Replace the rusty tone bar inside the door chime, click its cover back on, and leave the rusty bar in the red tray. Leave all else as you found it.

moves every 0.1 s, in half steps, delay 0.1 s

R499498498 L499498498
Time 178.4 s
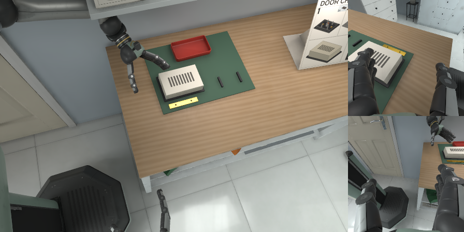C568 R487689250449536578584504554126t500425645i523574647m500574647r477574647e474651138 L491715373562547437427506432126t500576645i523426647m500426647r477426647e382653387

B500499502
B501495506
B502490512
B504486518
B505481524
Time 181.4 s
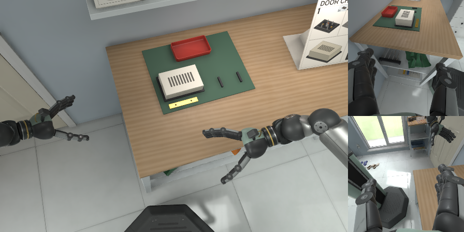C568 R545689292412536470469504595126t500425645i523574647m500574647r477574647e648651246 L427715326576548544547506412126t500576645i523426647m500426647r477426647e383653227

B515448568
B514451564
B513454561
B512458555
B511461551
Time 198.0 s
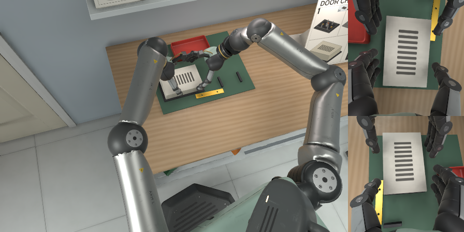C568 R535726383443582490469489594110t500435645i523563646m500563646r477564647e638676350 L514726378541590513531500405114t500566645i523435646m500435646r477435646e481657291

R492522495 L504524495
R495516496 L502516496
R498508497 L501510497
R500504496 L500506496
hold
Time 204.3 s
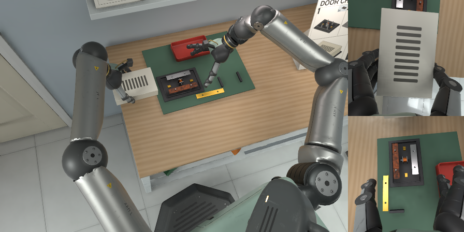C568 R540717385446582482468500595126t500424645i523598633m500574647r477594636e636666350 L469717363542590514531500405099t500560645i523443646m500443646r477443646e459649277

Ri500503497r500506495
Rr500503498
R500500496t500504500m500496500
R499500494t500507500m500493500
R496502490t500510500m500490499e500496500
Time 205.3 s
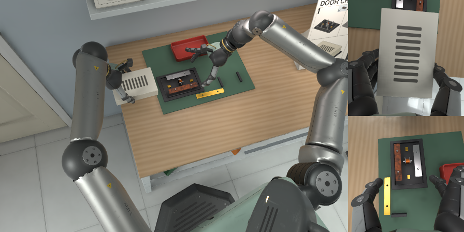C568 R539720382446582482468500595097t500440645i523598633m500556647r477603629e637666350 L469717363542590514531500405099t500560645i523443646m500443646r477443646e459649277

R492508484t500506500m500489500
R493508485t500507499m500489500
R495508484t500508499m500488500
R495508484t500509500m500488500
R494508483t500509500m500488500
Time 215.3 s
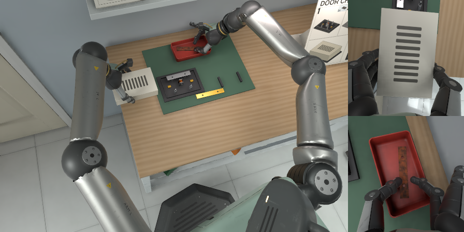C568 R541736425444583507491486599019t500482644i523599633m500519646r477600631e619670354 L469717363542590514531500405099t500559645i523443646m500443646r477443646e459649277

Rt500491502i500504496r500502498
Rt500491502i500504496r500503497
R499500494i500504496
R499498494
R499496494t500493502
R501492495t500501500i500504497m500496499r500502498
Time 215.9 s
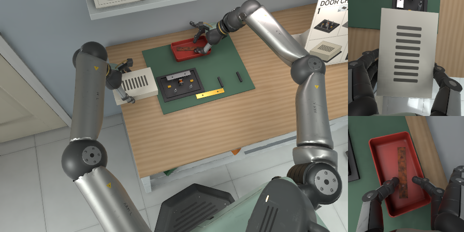C568 R541735426444583507491486599027t500476645i523599633m500521646r477600631e618670355 L469717363542590514531500405099t500559645i523443646m500443646r477443646e459649277

R501486495t500508498i500501499m500490497r500499500
R502476496t500514495i500498502m500483494r500496503
R503468498t500501500i500503498m500503502r500503498
R503468498t500497501m500509503r500503497
R501474497
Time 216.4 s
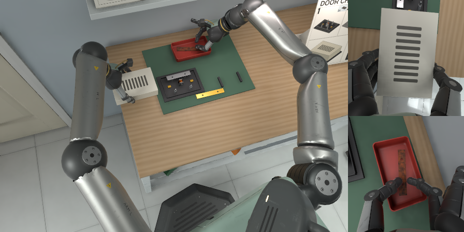C568 R541730425444583507491486599012t500482643i523601631m500513645r477596635e619668354 L469717363542590514531500405099t500559645i523443646m500443646r477443646e459649277

R501484497r500504497
R501492497
R500496496500498500500
Rr500504496
Rr500504496
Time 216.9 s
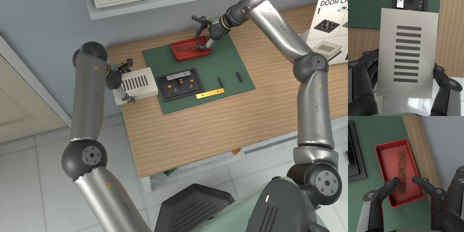C568 R542728426444583506490486599024t500478645i523601631m500520646r477599633e618666354 L469717363542590514531500405099t500559645i523443646m500443646r477443646e459649277

R501496490501500497500t500497500m500503500
R505496481500500496500
R509496462500500493500m500502500
R516496441500498488500
R519494427499496487500
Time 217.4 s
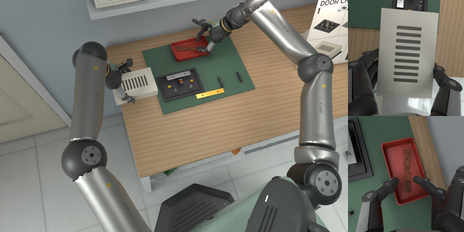C568 R543727420448585506490486599029t500476645i523601631m500523646r477598633e622665354 L469717363542590514531500405099t500559645i523443646m500443646r477443646e459649277

R520492422499496487500
R522494416500496484500e539490488
R522494416498496482500e530486488
R520496418497496480500e520480490
R520500422496496479500e505470492
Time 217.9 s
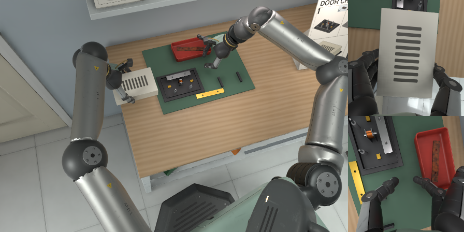C568 R550726399461592505485488598030t500475645i523601631m500523646r477598633e635664350 L469717363542590514531500405099t500559645i523443646m500443646r477443646e459649277

R519508423496494474500e490460495
R517514421497492469500e473454498
R517516424496492467500e460450499
R516518427495492465500e447444497
R515516440496494470500e447452497
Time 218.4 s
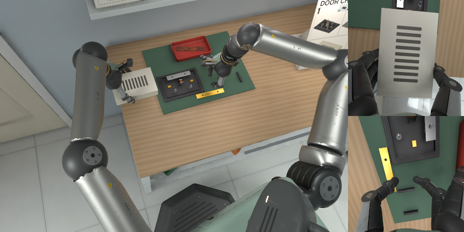C568 R555730378486599500477496597030t500475645i523601631m500523646r477598633e633653348 L469717363542590514531500405099t500559645i523443646m500443646r477443646e459649277

R509510457496496479500e458470500
R505504474497496488500e472484501
R503502489500498496500e484494500
hold
hold
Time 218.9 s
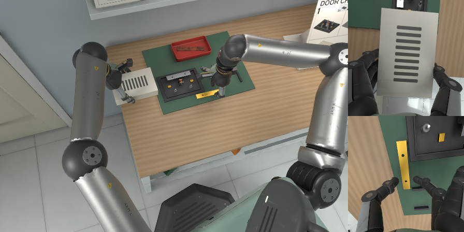C568 R558733370500600498473502596030t500475645i523601631m500523646r477598633e625645347 L469717363542590514531500405099t500559645i523443646m500443646r477443646e459649277

hold
R499500498
R501504497e493494500
R501510497500498500500e490492499
R501512497500496500500e491496501
R502514499e492502502
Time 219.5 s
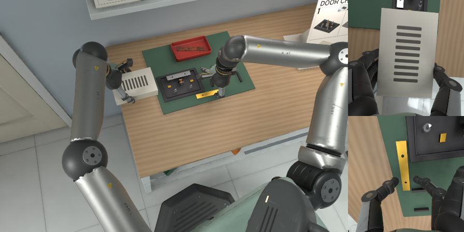C568 R558734370500600498472502596030t500475645i523601631m500523646r477598633e625644347 L469717363542590514531500405099t500559645i523443646m500443646r477443646e459649277

R502512499
R501512497
R501510497
R501506497
hold
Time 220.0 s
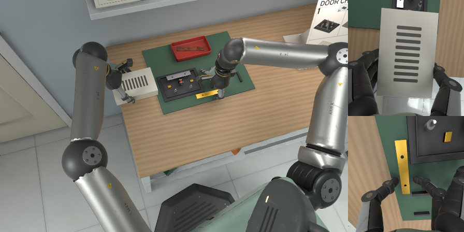C568 R558737370500600498472502596029t500475645i523601631m500523646r477598633e624644347 L469717363542590514531500405099t500559645i523443646m500443646r477443646e459649277

R501506497
hold
Rm500501501
hold
Rt500501500m500500501
Rt500504501m500496501
Rt500508501m500493501
Rt500511500m500489500
Rt500506498i500501499m500492498
Rt500516493i500499501m500474489r500501499
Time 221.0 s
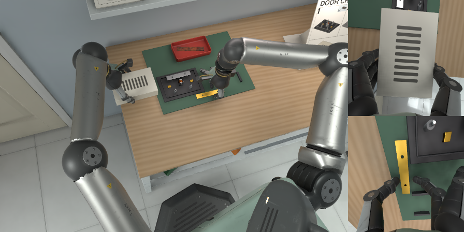C568 R558737370500600499472501596025t500479646i523601631m500522647r477598633e624644347 L469717363542590514531500405099t500559645i523443646m500443646r477443646e459649277

Rt500511495i500497503m500479492r500499501
Rt500505499i500497503m500493498
hold
R501506497t500502500m500496499
R501508497m500495499
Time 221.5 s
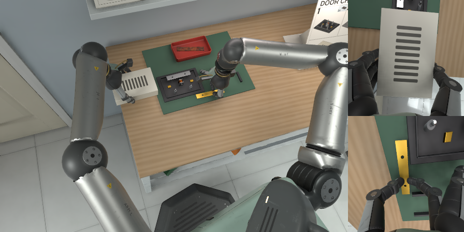C568 R558738370500600498472502596004t500488642i523598634m500509643r477597634e624645347 L469717363542590514531500405099t500559645i523443646m500443646r477443646e459649277

R501510497t500503499m500494498
Rt500504499i500500499m500492498r500499501
Rm500491497
Rt500505498i500500499m500490496
R501512497t500506497i500502499m500489495r500499501
hold
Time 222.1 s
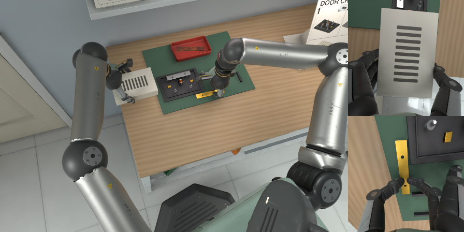C568 R558738370500600498472502596004t500488642i523592638m500509643r477596635e624645348 L469717363542590514531500405099t500559645i523443646m500443646r477443646e459649277

Rt500508497i500503498m500487494r500499501
R501508497t500509497m500486494
R501504497t500510496m500485493
R501498497t500511496m500484492r500499501
R501488497t500511495m500482491
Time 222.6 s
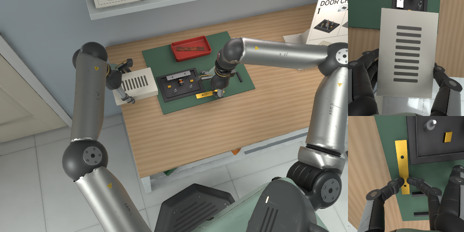C568 R558738370500600498472502596004t500488642i523595636m500509643r477595635e624645348 L469717363542590514531500405099t500559645i523443646m500443646r477443646e459649277

R501476497t500512495i500499501m500481491
R499466498t500513494m500481490r500499501
R492458502t500514493m500480489
R482456509500498500500
R462460511502496499500t500516492i500499501m500478487r500499501e454470493
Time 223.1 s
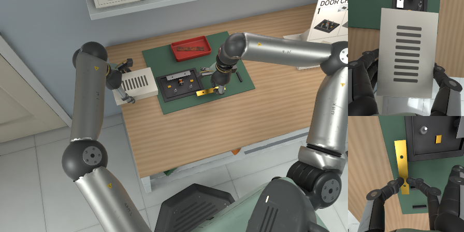C568 R557730371500600498472502596003t500487643i523594636m500508643r477594636e624642346 L469717363542590514531500405099t500559645i523443646m500443646r477443646e459649277

R444468508502496499500e434460489
R432480497t500518491i500498501m500476486r500498501e429472492
R428490486501496502500e432488497
R445496482t500519490m500474484r500499501
R466498486t500520489i500502499m500473483r500496503
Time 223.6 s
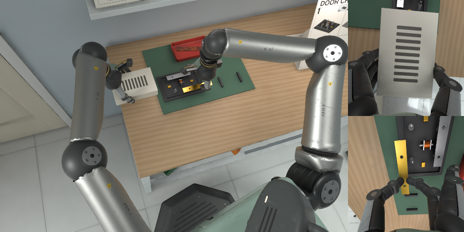C568 R541725371500600499468501595003t500487643i523589640m500508643r477592638e609635344 L469717363542590514531500405099t500559645i523443646m500443646r477443646e459649277

R484498493
R495498496t500521488i500503498m500472481r500499501
Rt500522488m500471481
Rt500523487m500470479
hold
Rt500524486i500500499m500468478
R502498499m500467477r500499500
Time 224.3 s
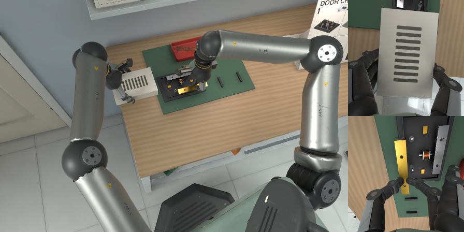C568 R537725370500600499468501595003t500487643i523590640m500508643r477590639e605635344 L469717363542590514531500405099t500559645i523443646m500443646r477443646e459649277

Rt500525485m500466476
R502498499t500526485i500502499m500466475r500499500
hold
hold
R499498498
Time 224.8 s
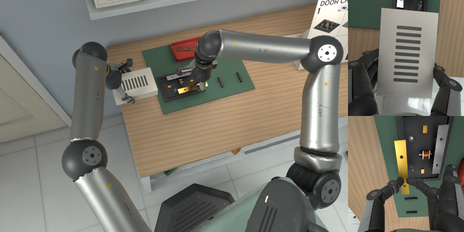C568 R538725370500600499468501595003t500487643i523587641m500508643r477584643e605635344 L469717363542590514531500405099t500559645i523443646m500443646r477443646e459649277

R493500500
R485502502
R482502504
R477502505
R475502506
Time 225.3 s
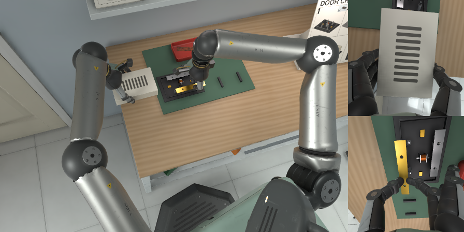C568 R535725371500600499468501595003t500487643i523589640m500508643r477584643e602635344 L469717363542590514531500405099t500559645i523443646m500443646r477443646e459649277

R477502505
R482504504501500502500
R488506503
R493506500
R497504499
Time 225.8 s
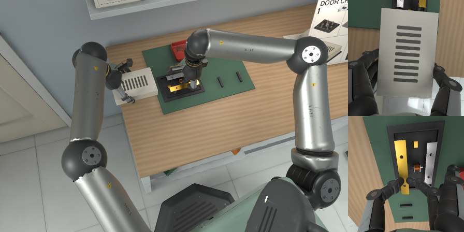C568 R529727373500600499468501595003t500487643i523589640m500508643r477584643e597637345 L469717363542590514531500405099t500559645i523443646m500443646r477443646e459649277

R501502497
hold
hold
R502498499
hold
hold
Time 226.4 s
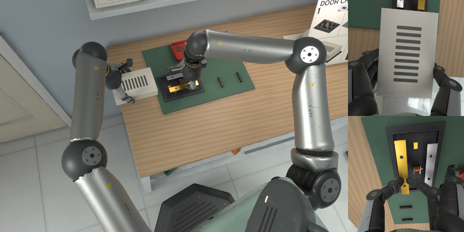C568 R529728373499600499468501595003t500487643i523589640m500508643r477584643e596638345 L469717363542590514531500405099t500559645i523443646m500443646r477443646e459649277

R501500497
R501502497
R499504498
R500506500
R502508499
R502510499
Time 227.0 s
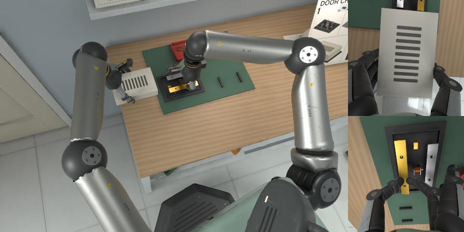C568 R529729373499600499468501595003t500487643i523589640m500508643r477584643e596638345 L469717363542590514531500405099t500559645i523443646m500443646r477443646e459649277

R501510497
R501508497
hold
hold
Rt500523487i500501499m500469479r500506496
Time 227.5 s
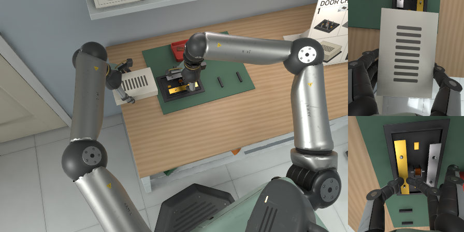C568 R529731373499600499468501595003t500487643i523589640m500508643r477584643e596640346 L469717363542590514531500405099t500559645i523443646m500443646r477443646e459649277

R502498496t500512494i500504497m500484491r500507496
Rt500498500i500512491m500503501r500513491
R502496496t500492502m500511503r500517487
Rt500491502m500513504r500512490
R500494496t500491503i500504497m500510503r500508493
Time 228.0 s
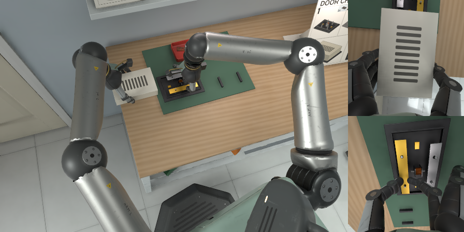C568 R529731373499600499468501595011t500484644i523597634m500513645r477598634e597640346 L469717363542590514531500405099t500559645i523443646m500443646r477443646e459649277

R500490496t500495501i500504496m500504501
R501484497t500499500
R501480497
R501480497
R501486497t500501500
